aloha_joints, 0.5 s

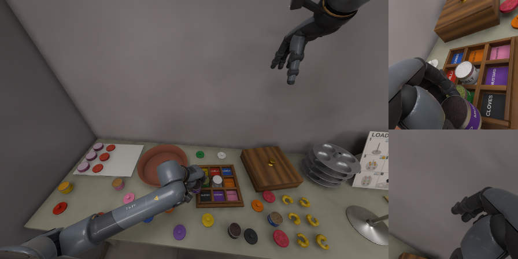R joints 85 70 -40 89 -103 96 -145, 577 -187 578, 0 0 -100, 100 0 0, 96, tips 17 -13 122, 29 106 123, 6 107 125, -18 107 121. L joints 8 38 -48 127 17 -66 23, 429 46 121, -1 1 -100, -77 63 1, 40, tips 16 -18 124, 26 -75 124, 6 -74 124, -13 -42 57. Torso joints 813. Base. Camera 133 12 725, 73 10 -67, 14 -99 0
[0.131, 0.663, -0.842, 2.212, 0.295, -1.145, 0.402, 0.42, 0.016, -0.018, 0.124, 0.026, -0.075, 0.124, 0.006, -0.074, 0.124, -0.013, -0.042, 0.057, 1.478, 1.221, -0.698, 1.555, -1.794, 1.673, -2.532, 1.00, 0.017, -0.013, 0.122, 0.029, 0.106, 0.123, 0.006, 0.107, 0.125, -0.018, 0.107, 0.121, 0.813, 0.000, 0.000, 0.000]

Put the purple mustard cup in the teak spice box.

[0.289, 0.390, -1.000, 1.977, 0.182, -1.185, 0.471, 0.27, 0.019, -0.044, 0.117, 0.025, -0.061, 0.121, 0.006, -0.061, 0.120, -0.013, -0.041, 0.058, 1.478, 1.220, -0.698, 1.556, -1.793, 1.674, -2.530, 1.00, 0.017, -0.013, 0.122, 0.029, 0.106, 0.124, 0.006, 0.107, 0.125, -0.018, 0.107, 0.121, 0.813, 0.000, 0.000, 0.000]
